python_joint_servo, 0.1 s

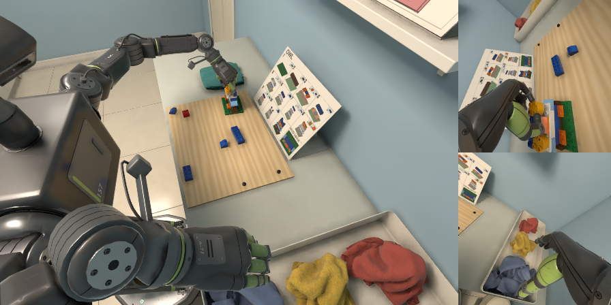R joints 3 124 27 128 -74 64 -128, 370 -261 414, 0 0 -100, 100 0 0, 96, tips 15 -12 123, 21 106 124, 4 106 125, -13 107 122, -28 104 102. L joints 56 75 -60 68 117 -59 -83, 498 512 137, 22 13 -97, -52 85 0, 16, tips 18 -25 107, 17 -67 108, 6 -45 63, -11 -43 56, -22 -42 51. Torso joints 436. Base. Camera 377 -349 820, 7 59 -80, 99 -16 -3
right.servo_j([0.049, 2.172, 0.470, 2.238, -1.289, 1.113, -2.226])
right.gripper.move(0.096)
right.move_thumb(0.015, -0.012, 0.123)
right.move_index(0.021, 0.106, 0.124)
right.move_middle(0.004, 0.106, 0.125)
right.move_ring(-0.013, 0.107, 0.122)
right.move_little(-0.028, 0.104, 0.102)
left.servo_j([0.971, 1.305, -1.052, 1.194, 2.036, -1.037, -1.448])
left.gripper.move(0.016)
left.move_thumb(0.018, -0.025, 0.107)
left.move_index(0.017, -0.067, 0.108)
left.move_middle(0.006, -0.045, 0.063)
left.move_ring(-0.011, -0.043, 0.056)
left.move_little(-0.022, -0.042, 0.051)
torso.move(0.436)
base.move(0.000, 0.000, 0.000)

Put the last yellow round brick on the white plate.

left.servo_j([0.943, 1.301, -1.051, 1.195, 2.045, -1.005, -1.478])
left.gripper.move(0.000)
left.move_thumb(0.018, -0.028, 0.106)
left.move_index(0.018, -0.061, 0.106)
left.move_middle(0.006, -0.045, 0.064)
left.move_little(-0.021, -0.042, 0.052)
